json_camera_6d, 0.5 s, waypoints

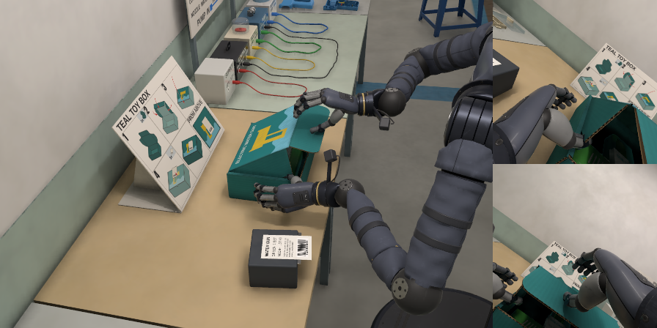R 159 -110 1405, -73 53 44, -68 -61 -41, 51, tips 15 17 124, 21 83 125, 4 83 125, -13 82 122, -28 85 109. L 68 48 1416, -44 -23 87, 87 -33 35, 71, tips 19 -3 125, 21 -90 126, 4 -90 125, -13 -90 122, -27 -89 109. Base. Camera 966, -6 -80 -59
{"right": {"position": [0.159, -0.110, 1.405], "rotation": [-0.049, 0.593, -0.803, -0.683, -0.607, -0.406], "gripper": 0.051, "thumb": [0.015, 0.017, 0.124], "index": [0.021, 0.083, 0.125], "middle": [0.004, 0.083, 0.125], "ring": [-0.013, 0.082, 0.122], "little": [-0.028, 0.085, 0.109]}, "left": {"position": [0.068, 0.048, 1.416], "rotation": [-0.207, -0.915, -0.346, 0.874, -0.331, 0.354], "gripper": 0.071, "thumb": [0.019, -0.003, 0.125], "index": [0.021, -0.090, 0.126], "middle": [0.004, -0.090, 0.125], "ring": [-0.013, -0.090, 0.122], "little": [-0.027, -0.089, 0.109]}, "base": [0.000, 0.000, 0.000]}

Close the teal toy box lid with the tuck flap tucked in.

{"right": {"position": [0.136, -0.082, 1.434], "rotation": [-0.050, 0.594, -0.803, -0.685, -0.605, -0.404], "gripper": 0.064, "thumb": [0.015, 0.004, 0.124], "index": [0.021, 0.083, 0.125], "middle": [0.004, 0.083, 0.125], "ring": [-0.013, 0.083, 0.122], "little": [-0.027, 0.084, 0.109]}, "left": {"position": [0.067, 0.052, 1.419], "rotation": [-0.207, -0.917, -0.341, 0.873, -0.330, 0.358], "gripper": 0.069, "thumb": [0.010, -0.006, 0.124], "index": [0.021, -0.090, 0.126], "middle": [0.004, -0.090, 0.125], "ring": [-0.013, -0.090, 0.122], "little": [-0.028, -0.088, 0.109]}, "base": [0.000, 0.000, 0.000]}
